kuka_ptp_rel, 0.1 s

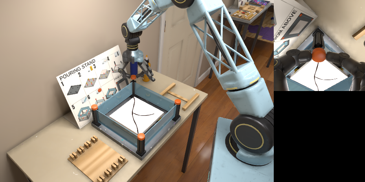R joints 28 38 -7 95 7 51 119, 642 -371 150, -4 5 -100, -92 -38 2, 27, tips 0 -27 158, 30 105 171, 0 23 160, -30 109 170. Torso joints 551. Base. Camera 251 622 897, 27 -73 -62, -94 -35 0

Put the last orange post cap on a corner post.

PTP_REL {A1 0.01, A2 0.08, A3 0.00, A4 -0.02, A5 0.03, A6 -0.05, A7 -0.03}
GRIP(12.4)
